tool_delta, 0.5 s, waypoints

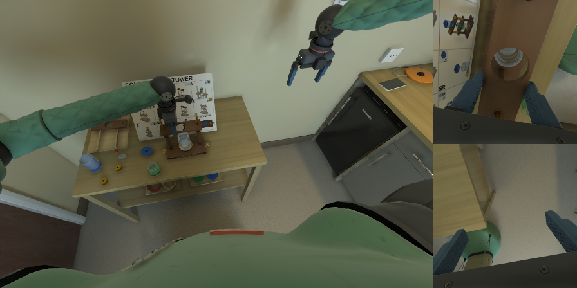R 349 468 608, 0 100 0, 98 0 19, 110. L -184 627 498, 0 100 0, 19 0 -98, 57. Base. Camera 807, 0 84 55, 100 0 0

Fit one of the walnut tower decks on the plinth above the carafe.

R500500500500500500500 L500501541500500501490 B500500500
